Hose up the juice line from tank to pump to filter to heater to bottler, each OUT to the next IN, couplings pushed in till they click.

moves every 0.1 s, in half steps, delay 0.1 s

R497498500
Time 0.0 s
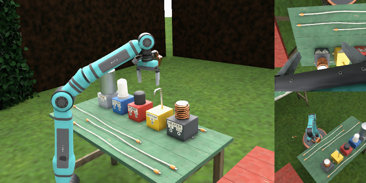C519 R511609581500600500421500561110

E494510
E478536
E458569
E440597
E433608
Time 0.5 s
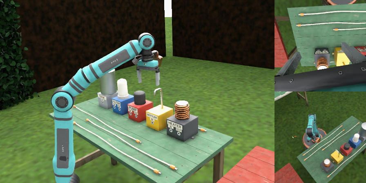C519 R511609582500600500421500561110

E440597
E459567
hold
hold
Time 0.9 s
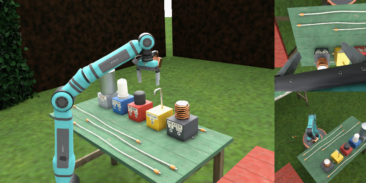C519 R511609582500600500421500561110

hold
hold
hold
hold
R480508513503494498460
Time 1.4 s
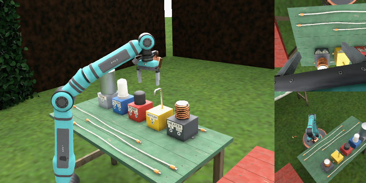C519 R511609582500600500421500561110

R461522528506488495460
R432540549511480491460
R410554567513474490460
R394564579516470489472
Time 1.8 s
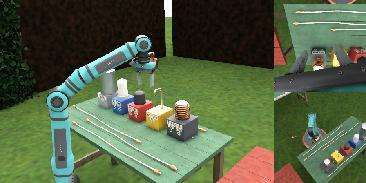C519 R505612586502600503417500556058

R388570585518468491500
R384572587520466490500
R386574588520466491500
R385574589521466492500
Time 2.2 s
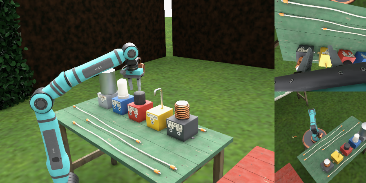C519 R489623598505599512409500541040

R384574589521466493500
R382574589519466495500
R381574587520466496500
R382572589522468496500
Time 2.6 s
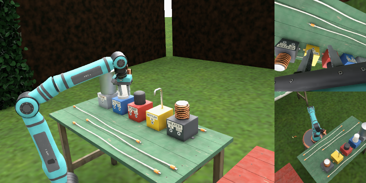C519 R473635612506597523403500525040

R383572587522468497500
R382572587522468498500
R382572588522466499500
R383572589522466500500
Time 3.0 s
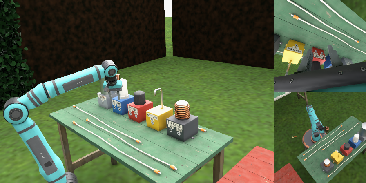C519 R455646625503594534400500508040

R381572587522466501500
R381572586522466502500
R380572587522466503500
R380572586522466504500
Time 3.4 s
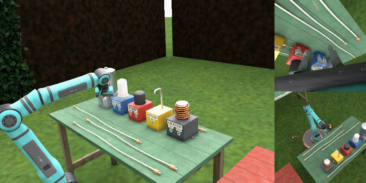C519 R438657639496590543400500491040

R379572587522466504500
R379570586521466507500
R381572586521466508500
R380570586520466509500
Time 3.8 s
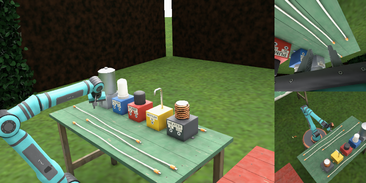C519 R420668652486585551404500474040

R379572585521466508500
R378570585520466509500
R378570585520466510500
R379570586519466511500
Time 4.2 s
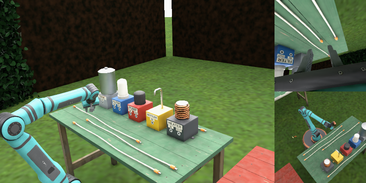C519 R402679665474579555410500457040

R378570584519466512500
R377572585518466512500
R380570581518466513500
R392562574515470513500
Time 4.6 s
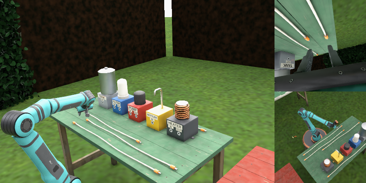C519 R384690677460572557418500442040

R409552562512476511500
R438534542
R465518523505492504500
hold
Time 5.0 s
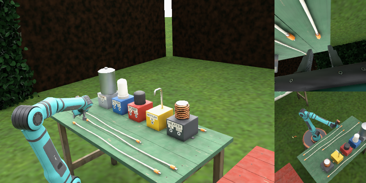C519 R371698686450567555426500433040

hold
hold
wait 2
R499496499
hold
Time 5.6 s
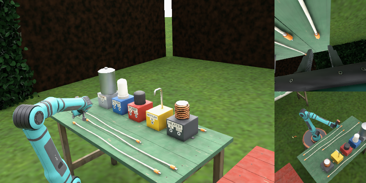C519 R370699687449566555426500432040

hold
R485516516500500500495
R473538535
R460564556501500501500
R456580563
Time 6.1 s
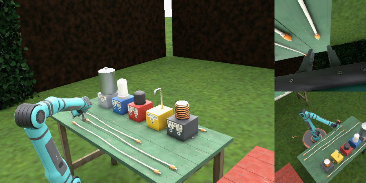C519 R368702690449566555426500432035

R459580557
R465574544
R474558528
R485542516
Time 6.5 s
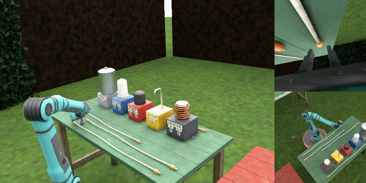C519 R362714698449566556426500432035

R492524506
hold
R499502499
R499500499500502500465
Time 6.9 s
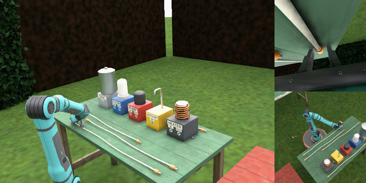C519 R361718700449566556426500432035

hold
hold
hold
hold
hold
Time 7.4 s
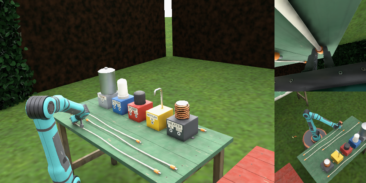C519 R361718700449566556426500433016

R501488501
R503474503
R506456511501508501500
R509442517501520501500
R514430529501534501500
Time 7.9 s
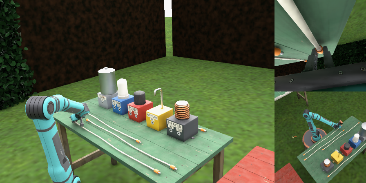C519 R361715701450565557425500434016

R520426538501544498500
R524430551501550498500
R530436562501552498500
R534448569503554499500
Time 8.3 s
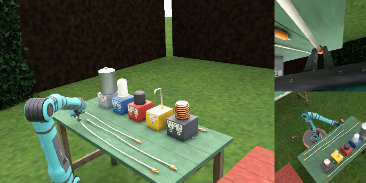C519 R364705707464566566412500452016

R538458575502554501500
R539468577502554501500
R539476577502552501500
R536482576502550499500
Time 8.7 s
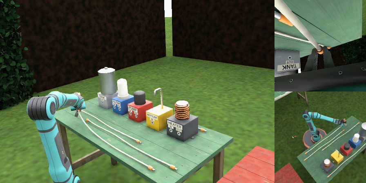C519 R370699718483566573403500478016

R535488572502548498500
R535492571502546500500
R535498571502546500500
R537500572502548500500
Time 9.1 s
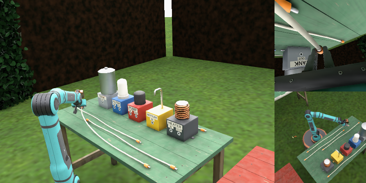C519 R375698729502566575400500502016

R538506576502550500500
R541508580502552500500
R544512580502554500500
R546516579502556500500
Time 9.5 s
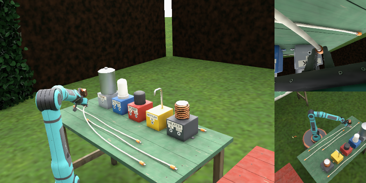C519 R381699741520566572404500527016

R548518577502556499500
R550520577502556499500
R553522572502556499500
R553522569501554497500
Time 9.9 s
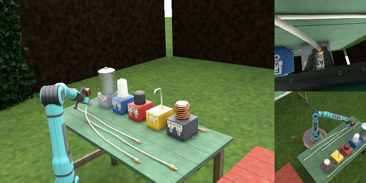C519 R388703753540566564415500553016

R550522560501546497500
R545520548502536499500
R538516536501524499500
R528510523
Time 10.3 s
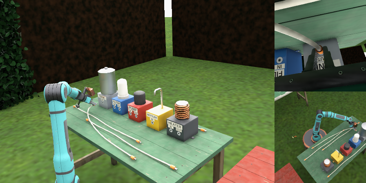C519 R396706762554565553430500571016

R517506514
hold
hold
hold
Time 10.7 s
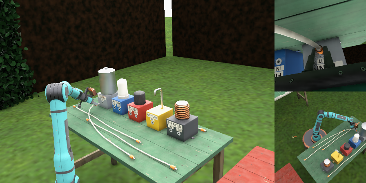C519 R398708765556565551433500574016

hold
hold
hold
R500496497
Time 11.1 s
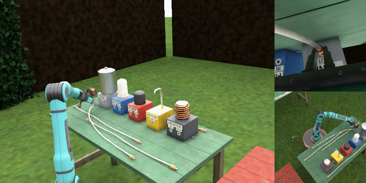C519 R398708765556565551433500574016

hold
hold
hold
hold
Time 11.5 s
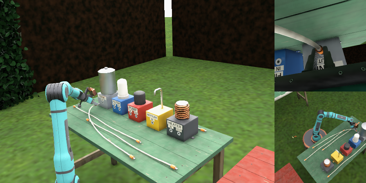C519 R398708765556565551433500574016

R514496505
R528498514
R536498522
R537498525
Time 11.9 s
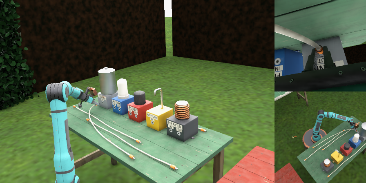C519 R400708766556565551433500574016

R532498524
R528496523
R527496521
R525496520
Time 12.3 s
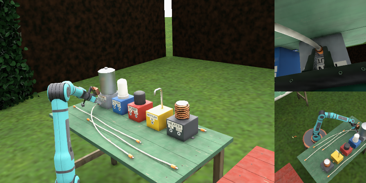C519 R405708770556565551433500574016

R525496520
R526496521
R525496520
R527496521
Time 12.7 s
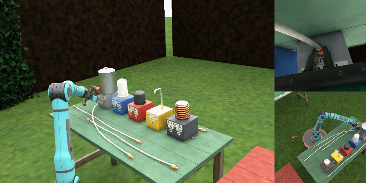C519 R407708772556566550433500574016

hold
hold
R512496508
R504496501
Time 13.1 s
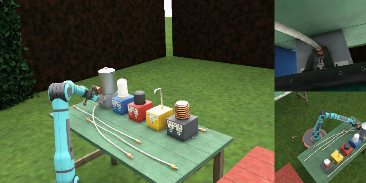C519 R408708773555567550433500574016

R498496496
R497496492
R497496492
hold
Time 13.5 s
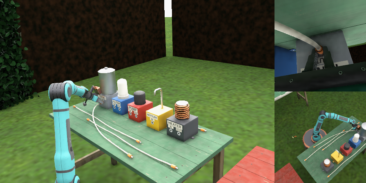C519 R408708773556566551433500574016

hold
R500496497500500500500
hold
hold
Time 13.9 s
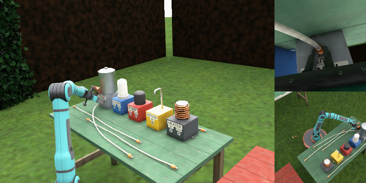C519 R408708773556565551433500574016

hold
R500496497
hold
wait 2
R500496497500500500524
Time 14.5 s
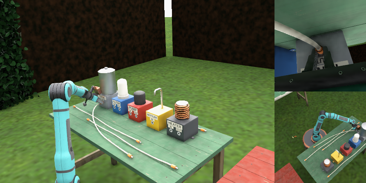C519 R408708773556565551433500574016

hold
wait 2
R500498497
R497488486
R493476469
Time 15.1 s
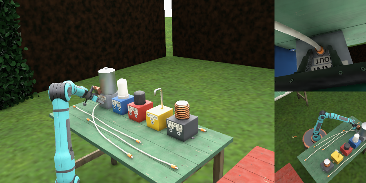C519 R408708773556565551432500574040

R496462439500504500500
R506454411500512500500
R520456383500522500500
R531460362500532500500
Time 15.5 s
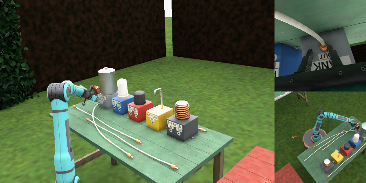C519 R407704766557565550434500575040

R541466349500538500500
R548470343500542500500
R553476340499542502500
R556480339499544502500
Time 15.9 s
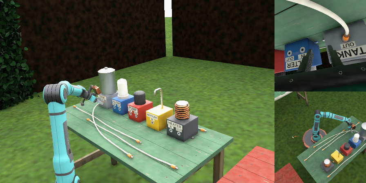C519 R412699746564565540447500585040

R557482339497544501500
R558484339497544501500
R558486340497544501500
R559488338498544499500
